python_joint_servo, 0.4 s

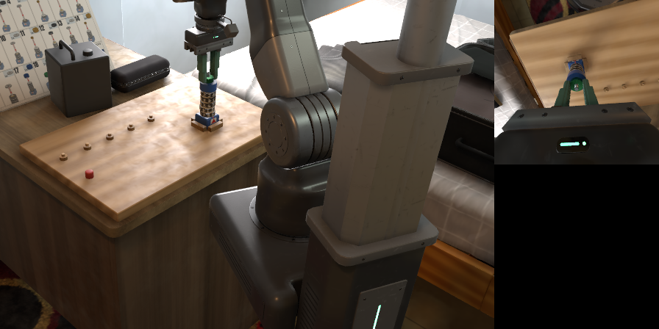R joints -6 42 87 0 51 167, 563 -10 160, 0 0 -100, -33 94 0, 23. Torso joints 453. Base. Camera -689 450 797, 75 -35 -55, -38 -92 6
arm.servo_j([-0.111, 0.737, 1.521, -0.002, 0.884, 2.920])
arm.gripper.move(0.023)
torso.move(0.453)
base.move(0.000, 0.000, 0.000)

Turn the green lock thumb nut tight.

arm.servo_j([-0.110, 0.737, 1.522, 0.000, 0.884, 2.917])
arm.gripper.move(0.037)
